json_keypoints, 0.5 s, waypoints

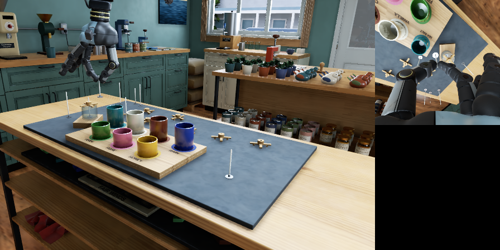R 613 167 201, -4 9 -100, -49 87 10, 0, tips 0 -13 176, 30 111 168, 0 10 178, -30 113 167. Camera -6 -642 365, 77 54 -32, 58 -81 3
{"arm": {"points": [618.7, 156.8, 320.5, 618.2, 158.6, 200.1, 608.4, 176.0, 202.1], "thumb": [0.0, -13.4, 175.9], "index": [30.3, 111.0, 167.7], "middle": [0.0, 9.5, 177.9], "ring": [-30.3, 113.0, 166.7]}}

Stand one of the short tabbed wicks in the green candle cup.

{"arm": {"points": [543.9, 69.6, 311.0, 542.3, 71.1, 190.6, 532.6, 88.5, 192.6], "thumb": [0.0, -11.3, 175.0], "index": [30.3, 111.2, 167.2], "middle": [0.0, 5.5, 176.4], "ring": [-30.3, 116.4, 163.9]}}
